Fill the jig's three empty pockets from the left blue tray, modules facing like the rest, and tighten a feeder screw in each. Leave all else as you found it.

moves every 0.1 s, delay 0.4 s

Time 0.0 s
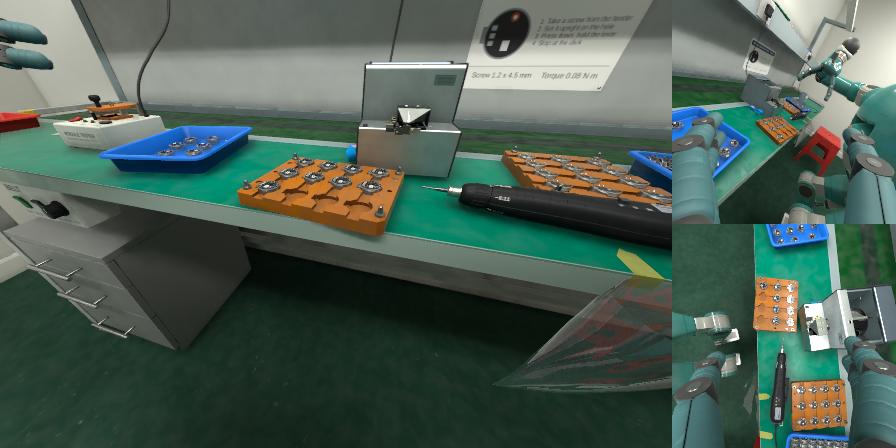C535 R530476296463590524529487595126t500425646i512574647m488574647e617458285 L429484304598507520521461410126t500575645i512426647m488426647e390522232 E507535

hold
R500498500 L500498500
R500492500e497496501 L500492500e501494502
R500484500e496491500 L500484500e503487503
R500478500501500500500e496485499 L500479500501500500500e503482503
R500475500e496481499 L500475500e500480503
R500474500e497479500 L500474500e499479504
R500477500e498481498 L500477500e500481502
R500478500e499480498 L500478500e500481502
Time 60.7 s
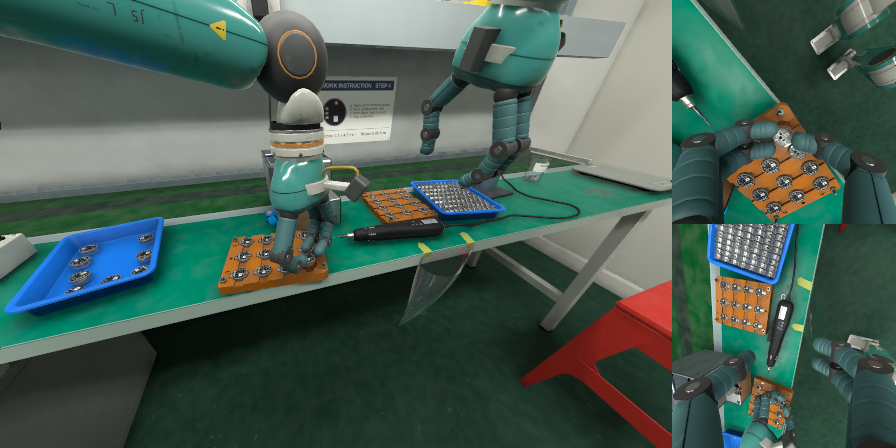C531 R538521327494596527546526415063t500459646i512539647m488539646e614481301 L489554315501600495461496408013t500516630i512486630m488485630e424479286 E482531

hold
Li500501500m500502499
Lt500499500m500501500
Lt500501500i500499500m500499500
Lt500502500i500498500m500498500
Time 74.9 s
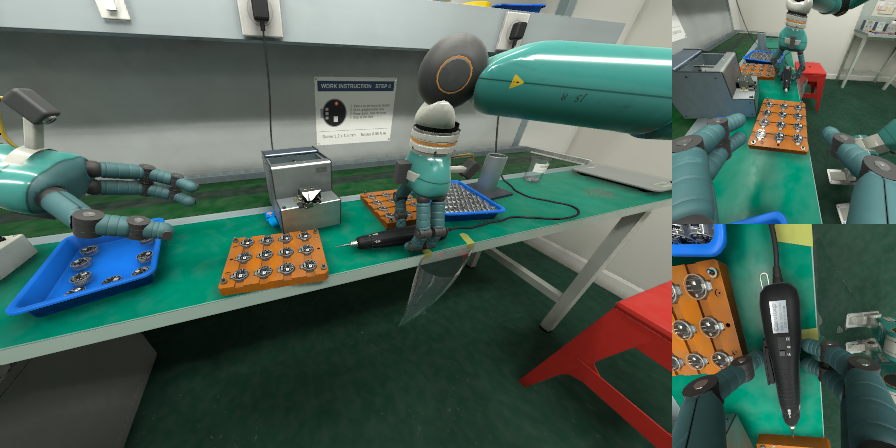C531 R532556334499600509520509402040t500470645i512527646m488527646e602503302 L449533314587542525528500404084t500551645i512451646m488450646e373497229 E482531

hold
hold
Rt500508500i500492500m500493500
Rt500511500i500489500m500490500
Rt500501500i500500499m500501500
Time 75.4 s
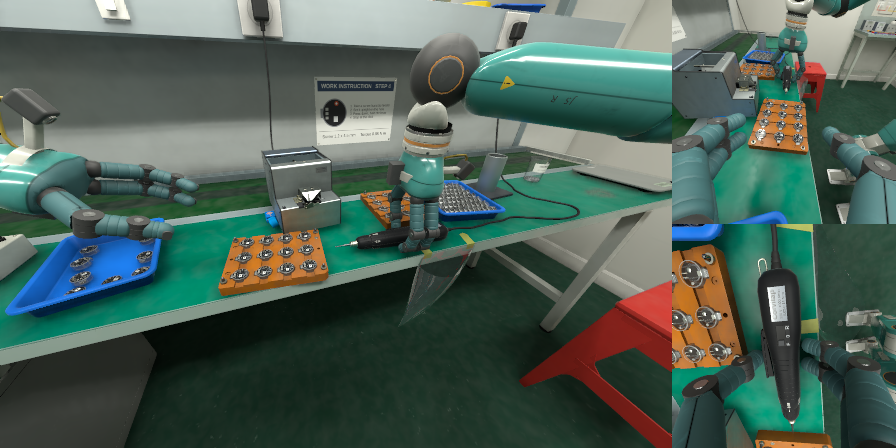C531 R530557334499600509520509402040t500470645i512527646m488527646e600504302 L449533314587542525528500404084t500551645i512451646m488450646e373497229 E482531

Rt500506497i500498498m500496498
Rt500514495i500492497m500491497
R500500500t500517494i500489497m500488496
Rm500488496
Rt500517495i500487497m500485496
hold
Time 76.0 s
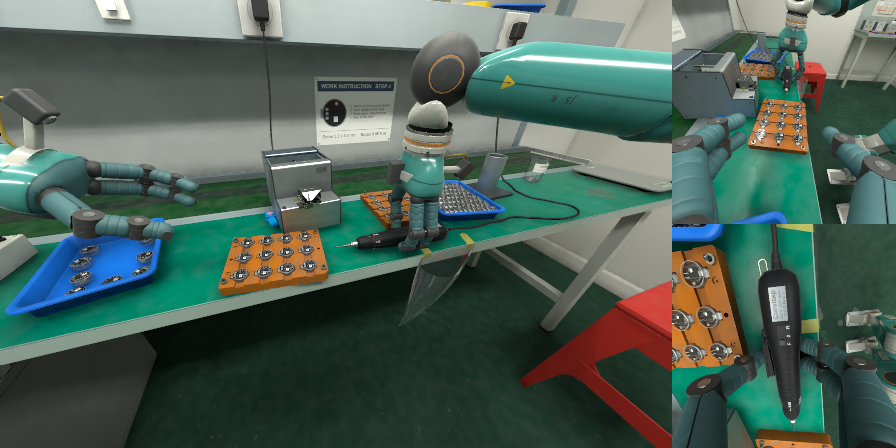C531 R530556334499600509520509402035t500472645i512524646m488524646e600503302 L449533314587542525528500404084t500551645i512451646m488450646e373497229 E482531

Rm500486496
hold
hold
hold
hold
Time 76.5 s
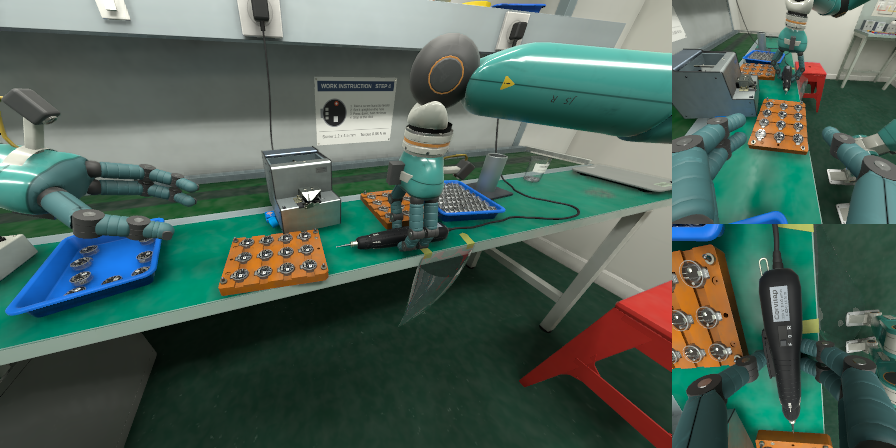C531 R530556334499600509520509402031t500475645i512523646m488523646e600504302 L449533314587542525528500404084t500551645i512451646m488450646e373497229 E482531

hold
hold
hold
hold
hold
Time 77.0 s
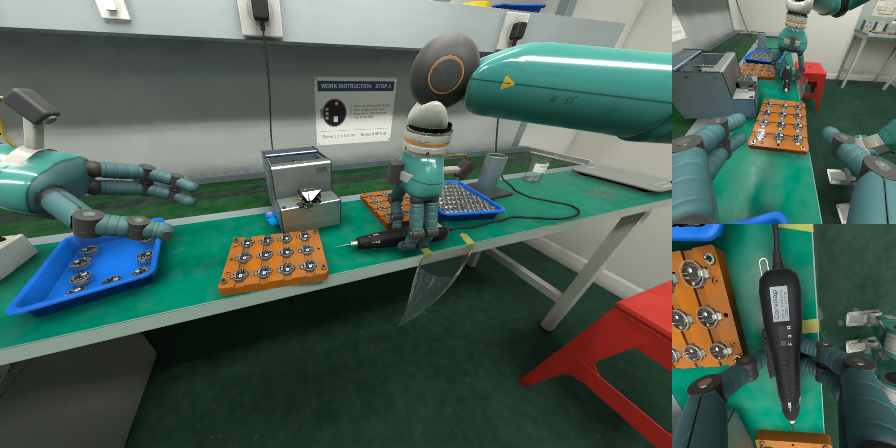C531 R530556334499600509520509402031t500475645i512523646m488523646e600503302 L449533314587542525528500404084t500551645i512451646m488450646e373497229 E482531

hold
hold
hold
hold
hold
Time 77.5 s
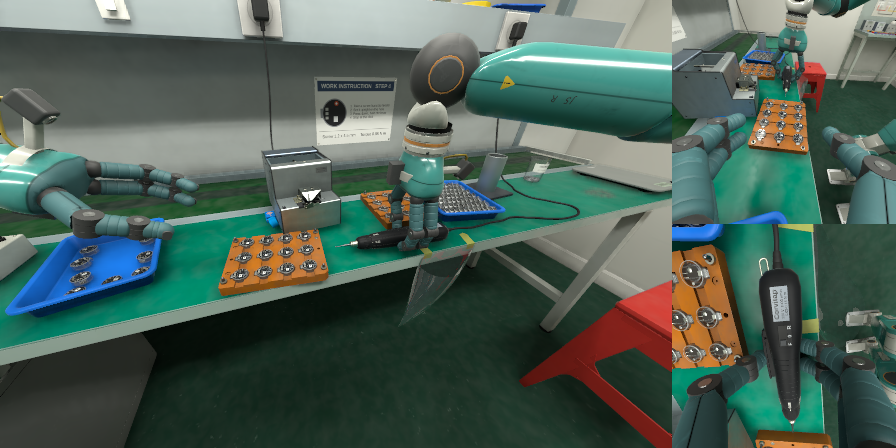C531 R530556334499600509520509402031t500475645i512523646m488523646e600503302 L449533314587542525528500404084t500551645i512451646m488450646e373497229 E482531

hold
hold
hold
hold
hold
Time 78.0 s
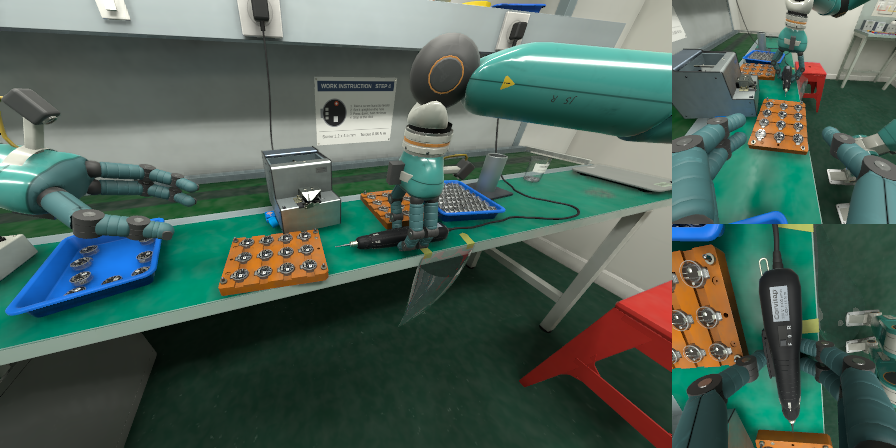C531 R530556334499600509520509402031t500475645i512523646m488523646e600503302 L449533314587542525528500404084t500551645i512451646m488450646e373497229 E482531

hold
hold
hold
hold
hold
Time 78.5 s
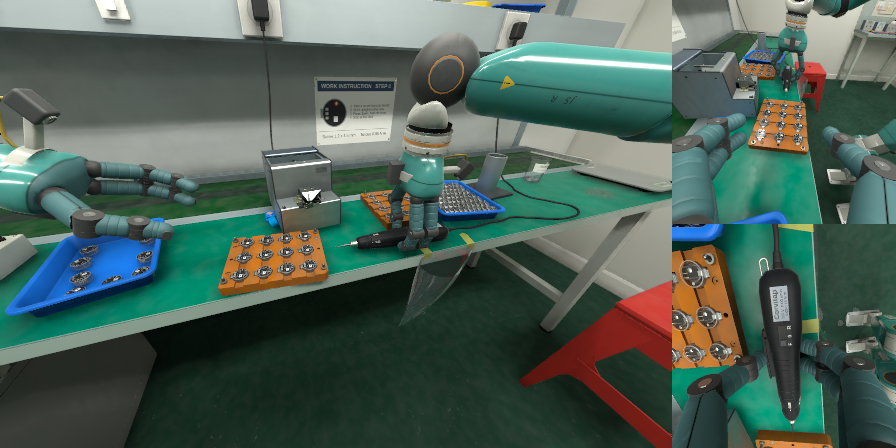C531 R530556334499600509520509402031t500475645i512523646m488523646e600504302 L449533314587542525528500404084t500551645i512451646m488450646e373497229 E482531

hold
hold
hold
hold
Rt500514496i500489497m500487496
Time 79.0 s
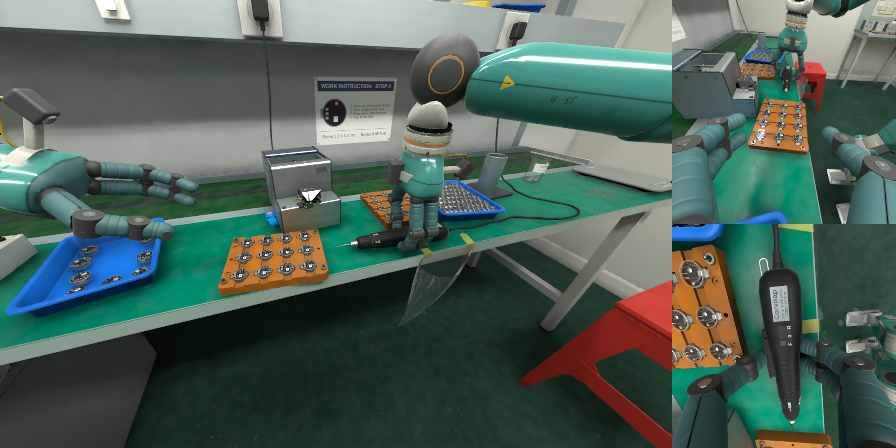C531 R530556334499600509520509402031t500475645i512523646m488523646e600504302 L449533314587542525528500404084t500551645i512451646m488450646e373497229 E482531

Rt500513496i500490497m500488496e498509496
Rt500512497m500489497e495516492
R500498500t500512497i500491498m500490497e495514493
R500491500t500511497i500492498e499500501
R501484500e502491506
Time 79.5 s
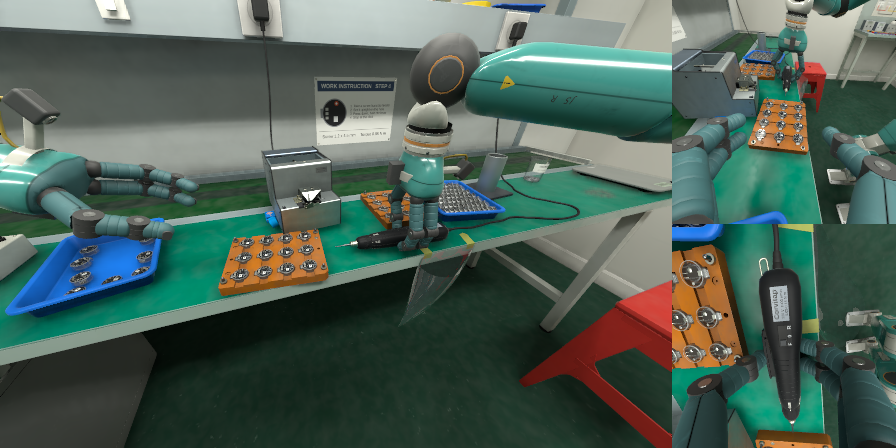C531 R530556334499600509520509402032t500474645i512523646m488523646e600505302 L449533314587542525528500404084t500551645i512451646m488450646e372497229 E482531

R503475500m500490497e502492504
R507470499500498499500m500491497e503492503
R515471497501493495500t500511497
R521473497502488491500
R526474497503486490500
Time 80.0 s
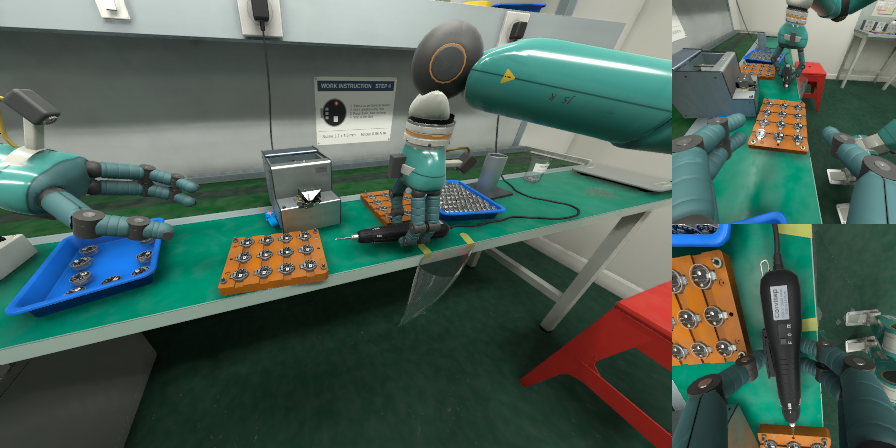C531 R530552334499600509520509402033t500473645i512523647m488523646e599506301 L449533314587542525528500404084t500551645i512451646m488450646e372496229 E482531

R530476497503486490500
R533476497504485489500
R533475497504485490500
R534474499505486490500
R536474499505486490500
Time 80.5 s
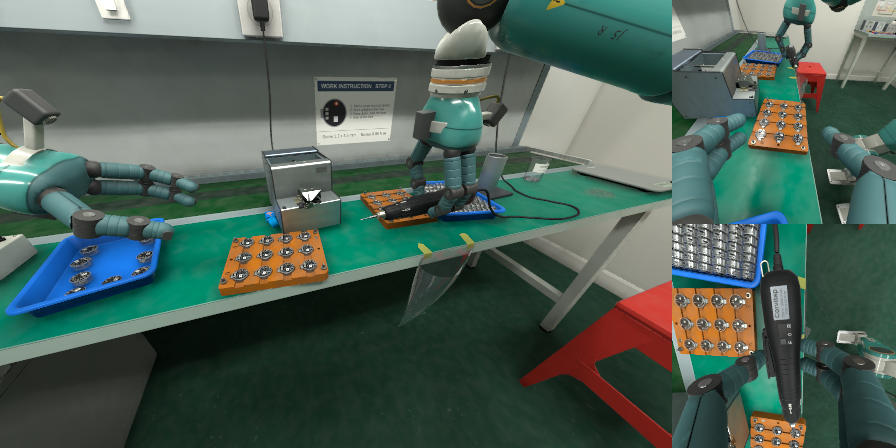C531 R541537333509599513538509408033t500473645i512523647m488524646e606495303 L449533314587542525528500404084t500551645i512451646m488450646e373497229 E482531

R537474500506486491500
R536475501506486492500
R527481500504490494500e521456474 Le500500500
R519487501503493496500e512463479
R515489502503494497500e511473480 L500500500
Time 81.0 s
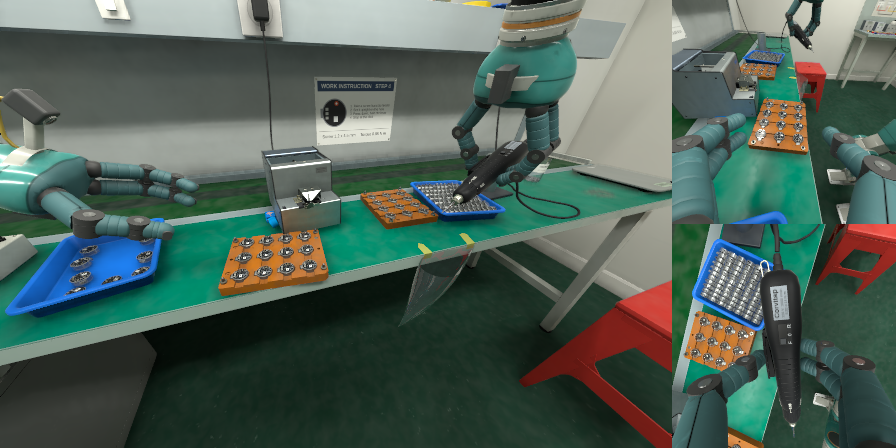C531 R561523332522594527563507423033t500473645i512523647m488524646e621475294 L449533314587542525528500404084t500551645i512451646m488450646e373497229 E482531

R514489501503494497500e508490483
R515488501503494497500e512512482
R522484503505491496500
R530479504507489495500
R535475505508488495500e517539460
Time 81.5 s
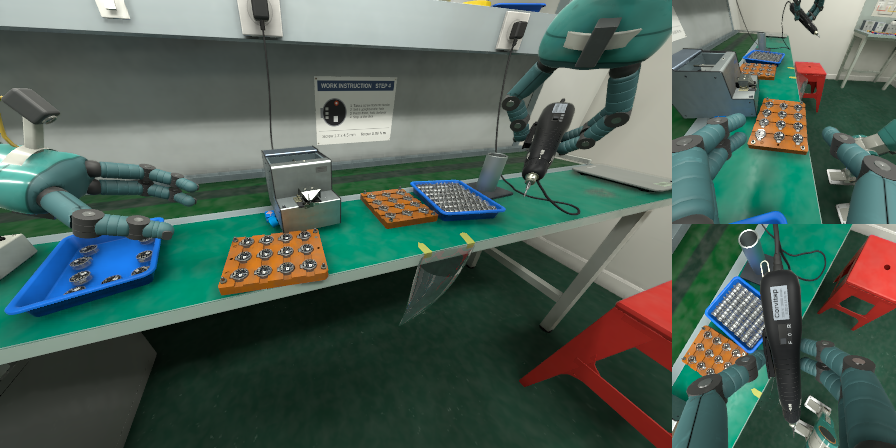C531 R573514333525589538577506436033t500473645i512523647m488524646e629457282 L449533313587542525528500404084t500551645i512451646m488450646e372496229 E482531

R537474506509486494500e512533459
R537474507510485494500e509525457
R535475508510485495500e506521459
R530478508510485495500e502522465
R527481508510485496500e499523469
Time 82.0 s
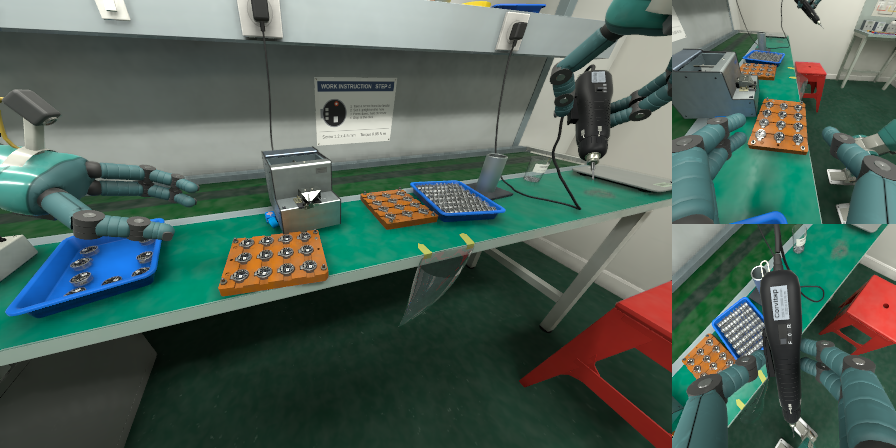C531 R588504335522582552588506453033t500473645i512523647m488524646e637478264 L449533313587542525528500404084t500551645i512451646m488450646e372497229 E482531

R522483508510485497500e497521474
R514487507510485497500e497517477
R504491506510485497500e496518481
R496495505510485499500e494520484
R486499504510485500500
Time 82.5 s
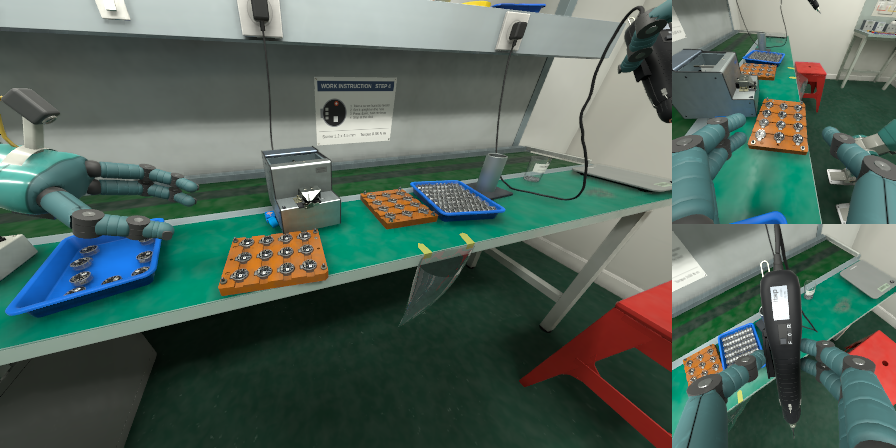C531 R606492340511570571598504481033t500473645i512523647m488524646e638490245 L449533314587542525528500404084t500551645i512451646m488450646e372497229 E482531

R477502503510484500500
R468504502510485500500
R461507501510486502500
R455509500509485502500
R452510500508485502500
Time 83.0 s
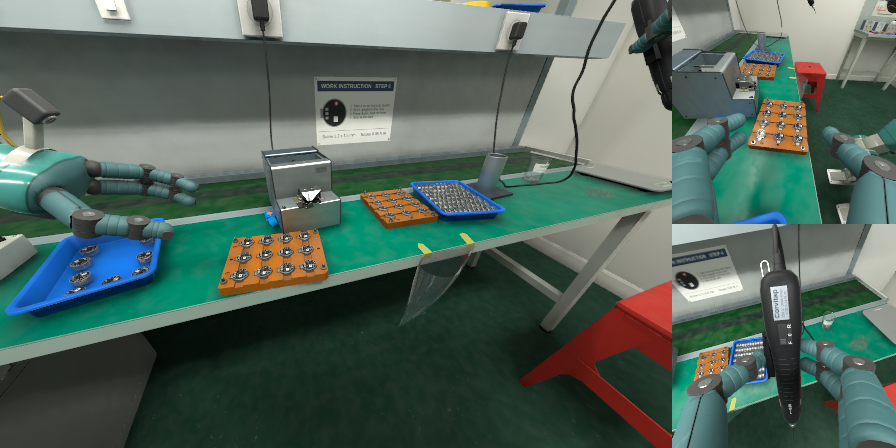C531 R604489343490555583599502510033t500473645i512523647m488524646e634499237 L449533313587542525528500404084t500551645i512451646m488450646e372497229 E482531

R450510500508486503500
R449509499507487503500
R449509499506488503500
R450508499506488504500
R450508499506488504500
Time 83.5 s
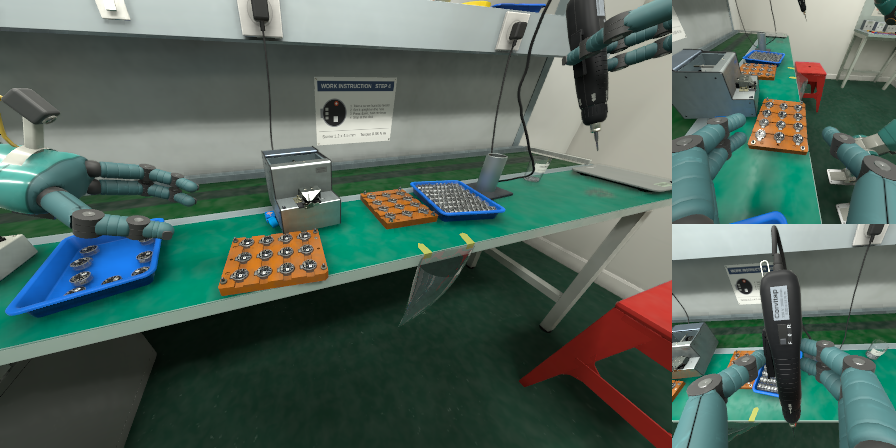C531 R580494344465540585593501537033t500473645i512523647m488524646e628510238 L449533313587542525528500404084t500551645i512451646m488450646e372496229 E482531

R451507499506488503500
R450507499506488504500
R450508499505489505500
R451507498504489504500e476520518
R451507498504488504500e474520518
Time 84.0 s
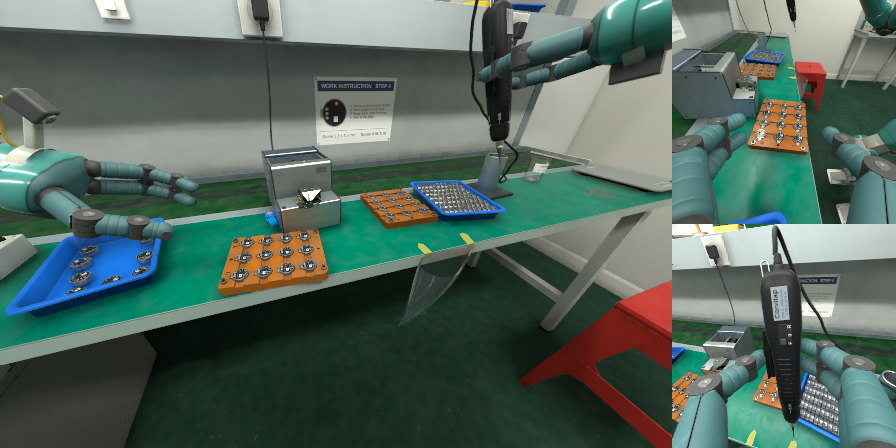C531 R554498343446529579583501556033t500473645i512523647m488524646e622518243 L449533313587542525528500404084t500551645i512451646m488450646e372496229 E482531

R450508498505488504500
R450508499504489505500
R450508498503489505500
R451509497502488505500
R455509497502489504500
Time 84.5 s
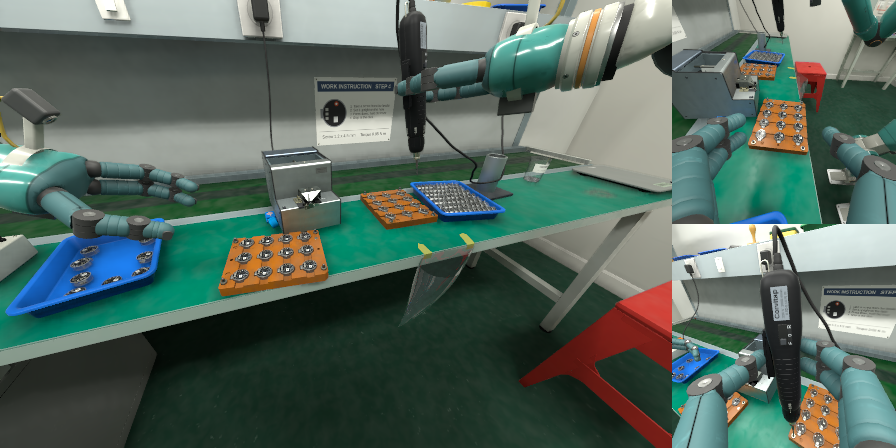C531 R523503343427515566567501574033t500473645i512523647m488524646e608531255 L449533313587542525528500404084t500551645i512451646m488450646e373497229 E482531

R460507498502490504500
R469505499501492503500
R478504499501495502500
R488502499501497501500
R496500500
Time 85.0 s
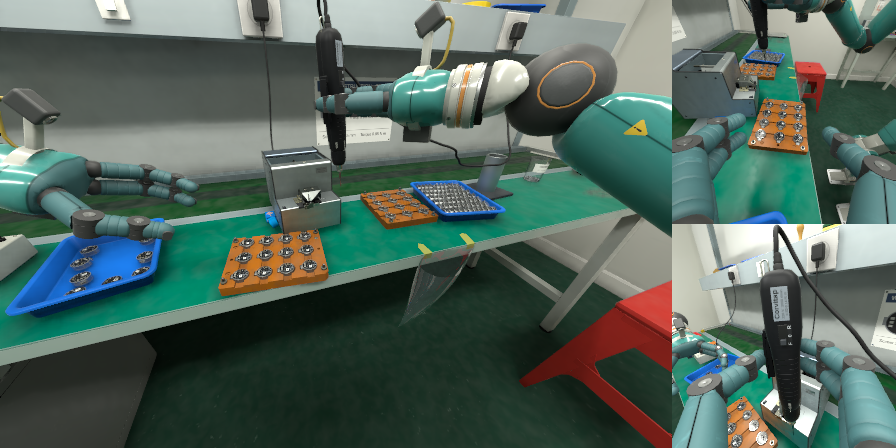C531 R496508341414505550550501586033t500473645i512523647m488524646e597534267 L449533314587542525528500404084t500551645i512451646m488450646e373497229 E482531

hold
hold
hold
hold
hold
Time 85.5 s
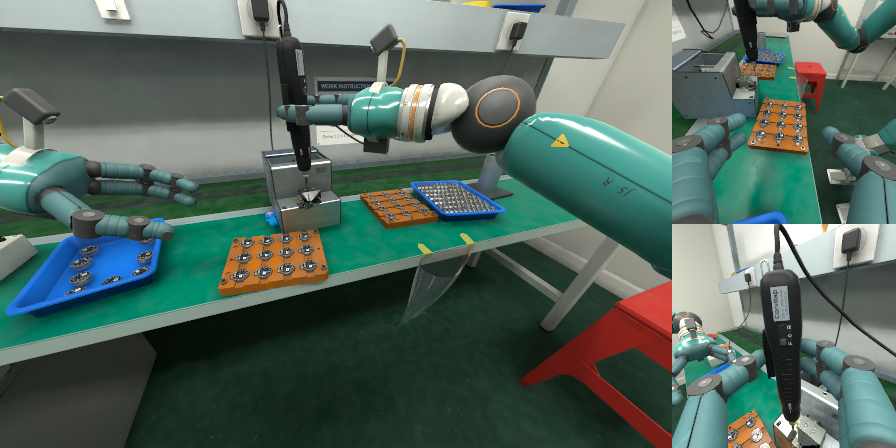C531 R487509341410502544544501590033t500473645i512523647m488524646e595533272 L449533313587542525528500404084t500551645i512451646m488450646e373497229 E482531

hold
hold
hold
hold
hold
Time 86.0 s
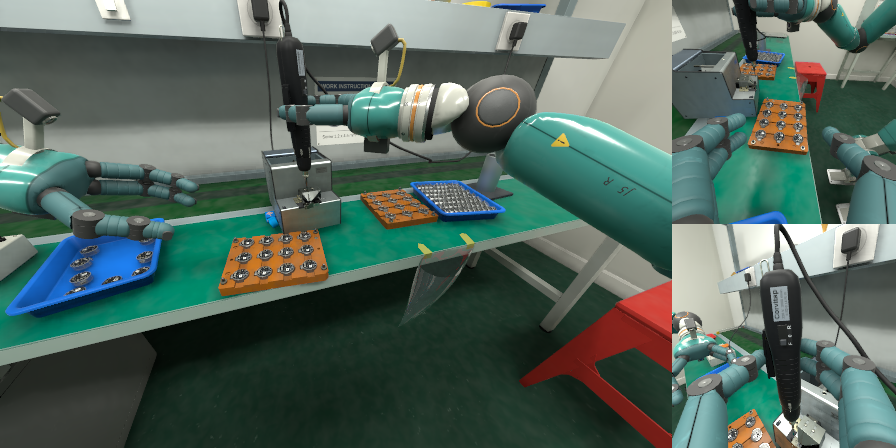C531 R487509341410502544544501590033t500473645i512523647m488524646e595533272 L449533313587542525528500404084t500551645i512451646m488450646e373497229 E482531

hold
hold
hold
hold
hold
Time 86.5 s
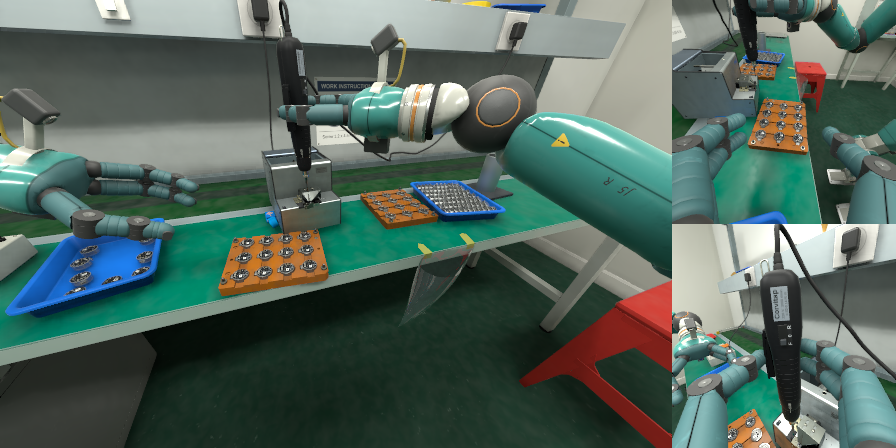C531 R487509341410502544544501590033t500473645i512523647m488524646e595533272 L449533313587542525528500404084t500551645i512451646m488450646e373497229 E482531

hold
hold
hold
hold
hold
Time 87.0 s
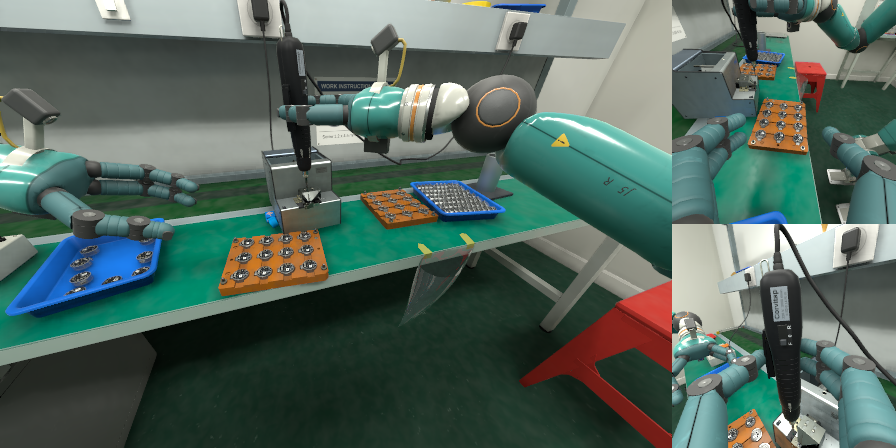C531 R487509341410502544544501590033t500473645i512523647m488524646e595533272 L449533313587542525528500404084t500551645i512451646m488450646e373497229 E482531

hold
hold
hold
hold
hold
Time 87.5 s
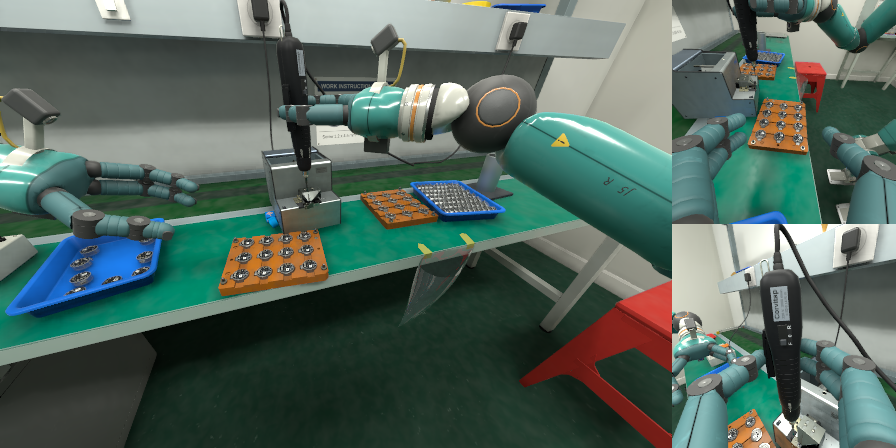C531 R487509341410502544544501590033t500473645i512523647m488524646e595533272 L449533313587542525528500404084t500551645i512451646m488450646e373497229 E482531

hold
hold
hold
hold
hold
